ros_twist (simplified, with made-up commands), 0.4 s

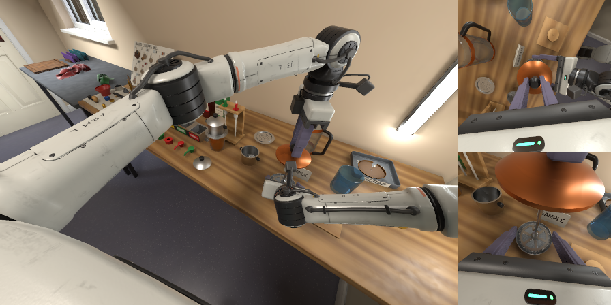R 552 -17 23, 76 5 -64, 6 -100 0, 95. L 552 -18 191, 1 0 -100, -97 -26 0, 29. Base. Camera 145 30 527, 66 27 -70, 37 -93 0

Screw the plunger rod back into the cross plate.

right_twist: {linear: {x: 0.000, y: 0.000, z: 0.000}, angular: {x: 0.00, y: 0.00, z: 0.00}}
right_gripper: {position: 0.084}
left_twist: {linear: {x: 0.001, y: 0.000, z: 0.000}, angular: {x: 0.02, y: 0.01, z: -2.00}}
left_gripper: {position: 0.015}
cmd_vel: {linear: {x: 0.000, y: 0.000}, angular: {z: 0.000}}
